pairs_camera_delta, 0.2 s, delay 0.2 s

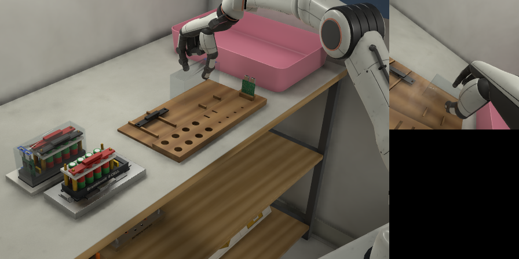R 4 -175 1629, -5 84 54, -77 -38 52, 31, tips 21 32 176, 21 104 178, 9 64 89, -15 61 79, -31 60 72. Camera 1604, 4 -84 -54

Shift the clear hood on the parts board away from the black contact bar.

position x=+0 y=+7 z=+4 rotation rx=+0.4 ry=-0.5 rz=-0.1 grip=-15 thumb thumb_x=+1 thumb_y=+18 thumb_z=-4 index index_x=+2 index_y=-18 index_z=-3 middle middle_x=+0 middle_y=+0 middle_z=+0 ring ring_x=+0 ring_y=+1 ring_z=+0 little little_x=+1 little_y=+0 little_z=+0
